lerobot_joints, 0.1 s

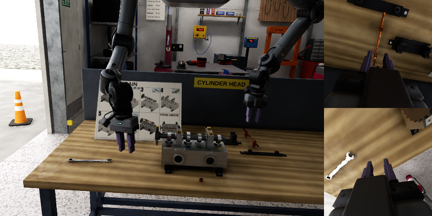R joints -15 10 -3 86 -38 -66 -117, 292 -231 90, -1 10 -100, 37 92 8, 32. L joints -44 59 -49 108 9 -40 67, -32 325 122, 0 0 -100, 4 -100 0, 32. Torso joints 716. Base. Camera 1116 -78 495, -96 -3 -28, -5 100 4
{"right_j1.pos": -14.9, "right_j2.pos": 10.2, "right_j3.pos": -2.6, "right_j4.pos": 86.0, "right_j5.pos": -38.4, "right_j6.pos": -65.9, "right_j7.pos": -117.2, "right_grip.pos": 34, "left_j1.pos": -44.5, "left_j2.pos": 59.5, "left_j3.pos": -48.6, "left_j4.pos": 108.4, "left_j5.pos": 9.1, "left_j6.pos": -39.6, "left_j7.pos": 66.6, "left_grip.pos": 34, "t1.pos": 716.0, "forward.pos": 0.0, "left.pos": 0.0, "turn_left.pos": 0.0}

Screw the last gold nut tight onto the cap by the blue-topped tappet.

{"right_j1.pos": -10.6, "right_j2.pos": 12.6, "right_j3.pos": -15.0, "right_j4.pos": 85.0, "right_j5.pos": -36.8, "right_j6.pos": -66.2, "right_j7.pos": -123.0, "right_grip.pos": 34, "left_j1.pos": -44.5, "left_j2.pos": 59.6, "left_j3.pos": -48.6, "left_j4.pos": 108.5, "left_j5.pos": 9.1, "left_j6.pos": -39.6, "left_j7.pos": 66.6, "left_grip.pos": 34, "t1.pos": 715.5, "forward.pos": 0.0, "left.pos": 0.0, "turn_left.pos": 0.0}
